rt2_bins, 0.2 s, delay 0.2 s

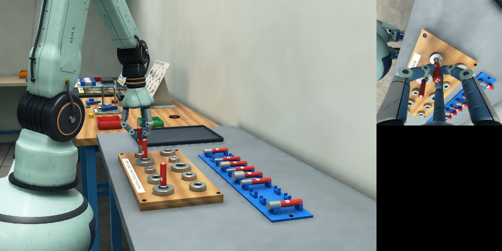R 220 214 79, 8 0 -100, 100 0 8, 10, tips 0 -19 145, 9 5 145, -9 5 145. Base. Camera 7 -1081 380, 26 94 -20, 96 -27 0

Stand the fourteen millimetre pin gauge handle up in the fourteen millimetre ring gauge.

0 128 128 122 128 128 128 255 128 128 128 130 127 128 128 128 128 128 128 128
